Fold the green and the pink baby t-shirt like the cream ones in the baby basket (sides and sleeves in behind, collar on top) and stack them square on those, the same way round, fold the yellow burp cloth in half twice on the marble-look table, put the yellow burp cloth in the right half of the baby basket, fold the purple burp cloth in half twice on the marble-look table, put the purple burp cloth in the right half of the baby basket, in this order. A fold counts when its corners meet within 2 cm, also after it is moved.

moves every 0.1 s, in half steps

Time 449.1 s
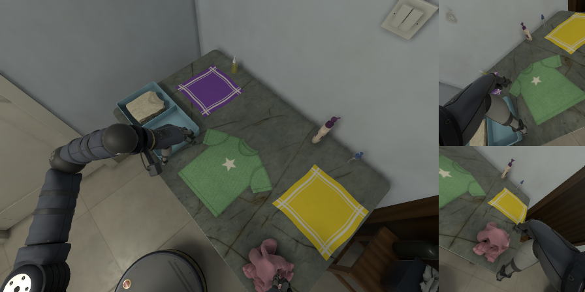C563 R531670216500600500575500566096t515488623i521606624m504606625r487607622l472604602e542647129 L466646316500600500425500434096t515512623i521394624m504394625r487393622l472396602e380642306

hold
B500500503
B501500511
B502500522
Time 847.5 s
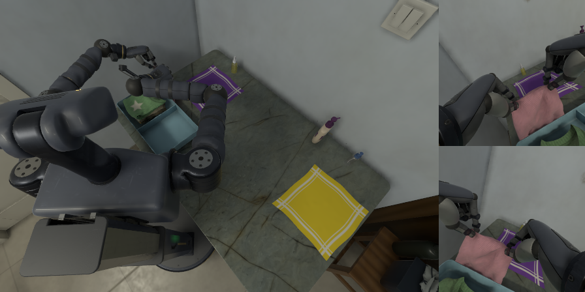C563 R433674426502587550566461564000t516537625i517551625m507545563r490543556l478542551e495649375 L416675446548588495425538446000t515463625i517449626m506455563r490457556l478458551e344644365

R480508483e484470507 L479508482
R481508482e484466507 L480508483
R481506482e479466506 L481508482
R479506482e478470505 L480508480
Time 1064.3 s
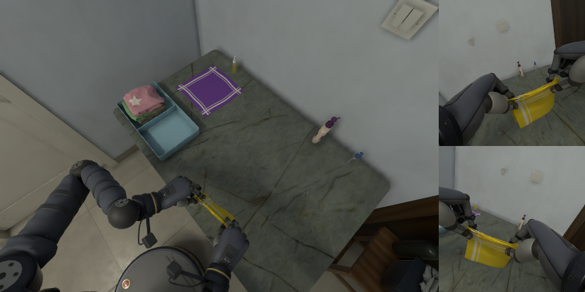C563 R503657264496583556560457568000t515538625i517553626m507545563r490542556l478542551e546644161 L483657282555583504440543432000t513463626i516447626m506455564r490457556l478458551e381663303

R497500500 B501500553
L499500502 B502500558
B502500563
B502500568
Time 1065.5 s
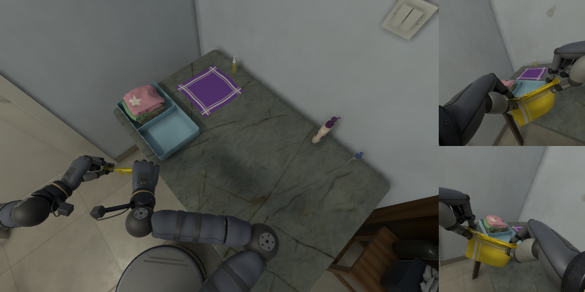C563 R428657305462583541504457590000t515538625i517553626m507545563r490542556l478542551e527644249 L401657306541583538496543410000t512463626i516447626m506455564r490457556l478458551e311664260

B502500579
B502500577
B502500574
B502500570
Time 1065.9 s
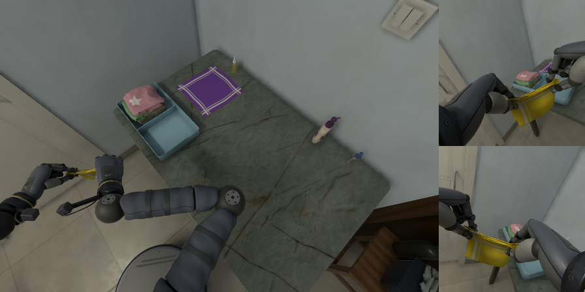C563 R398657306454583531483457589000t515538625i517553626m507545563r490542556l478542551e507644275 L372657301531583546517543411000t512463626i516447626m506455564r490457556l478458551e294664234

B502500566
B502500561
B501500555
B501500548
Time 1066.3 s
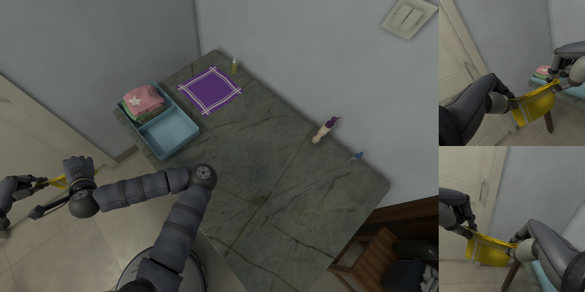C563 R375657302449583522467457584000t515538625i517553626m507545563r490542556l478542551e486644292 L350657292522583551533543416000t512463626i516447626m506455564r490457556l478458551e286664211

B501500542
R503500500 L502500501 B501500536
B501500529
B501500521
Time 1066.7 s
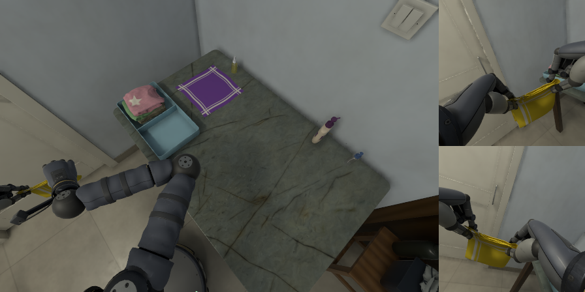C563 R363657297447583517459457580000t515538625i517553626m507545563r490542556l478542551e473644300 L339657285516583553542543420000t512463626i516447626m506455564r490457556l478458551e283664197

B501500513
R504500501 L503498500500502500500 B500500506
B505500501
B515500500
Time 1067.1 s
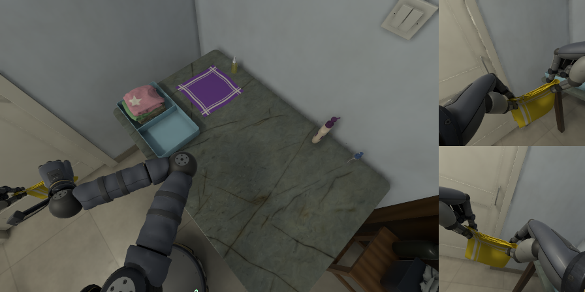C563 R361657298446583516457457580000t515538625i517553626m507545563r490542556l478542551e470644303 L337656285516583553542543420000t512463626i516447626m506455564r490457556l478458551e282664195

R497500503498500499500 B527500500
B538500500
B547500500
B554500501
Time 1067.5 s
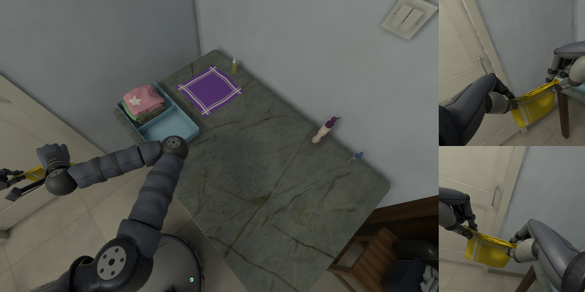C563 R352657314447583516457458580000t515538625i517553626m507545563r490542556l478542551e462644316 L328657301516583553542543420000t512463626i516447626m506455564r490457556l478458551e275664209

B560500501
B563500500
L497502503 B564500500
B562500500
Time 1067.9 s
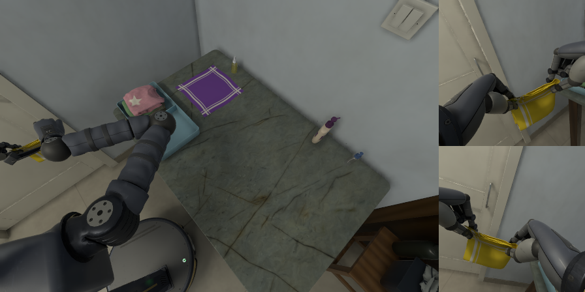C563 R338657339447583515457458580000t515538625i517553626m507545563r490542556l478542551e449644341 L315657326516583553543543420000t512463626i516447626m506455564r490457556l478458551e262664233

B557500500
B550500500
R503498497 B542500500
B532500500
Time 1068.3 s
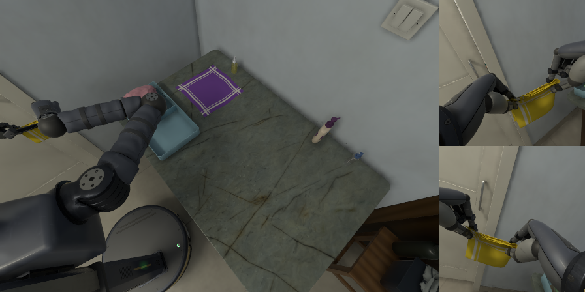C563 R328657358447583515457458580000t515538625i517553626m507545563r490542556l478542551e439644361 L305657345516583553543543420000t512463626i516447626m506455564r490457556l478458551e251664253

B521500500
hold
B501500496
B500500489
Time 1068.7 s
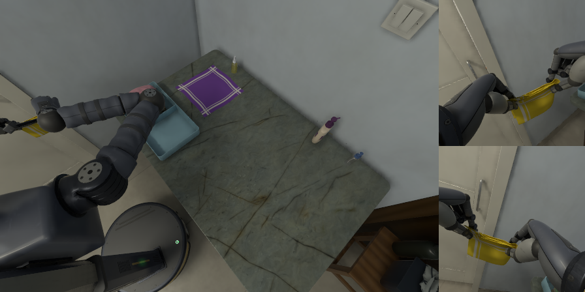C563 R328657361447583516457458580000t515538625i517553626m507545563r490542556l478542551e436644365 L304657348516583553542543420000t512463626i516447626m506455564r490457556l478458551e248664258

B501500480
R502502504 L500502506 B502500471
B502500463
B502500456
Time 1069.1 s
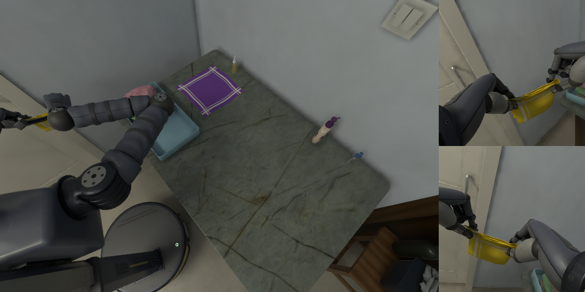C563 R339657366449583521465458584000t515538625i517553626m507545563r490542556l478542551e446644361 L314657356521583551534543416000t512463626i516447626m506455564r490457556l478458551e250664269

B503500450
R503500500 B504500444
R502502504500502500500 L502500501 B504500438
R502500501 B504500432
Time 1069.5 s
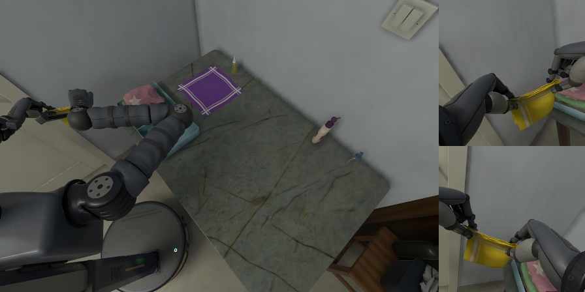C563 R361657373454583530482458589000t515538625i517553626m507545563r490542556l478542551e464644349 L335657367530583546519543411000t512463626i516447626m506455564r490457556l478458551e256664292

B504500428
R501498498 B504500425
L500500500 B504500422
B505500420
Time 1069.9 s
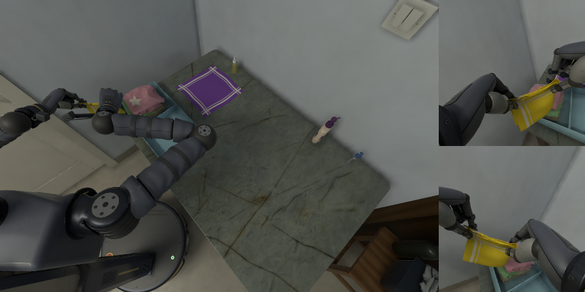C563 R391657374462583540503458591000t515538625i517553626m507545563r490542556l478542551e485644328 L364657375540583538497543410000t512463626i516447626m506455564r490457556l478458551e269664321

B505500419
B505500419
B504500420
B504500421
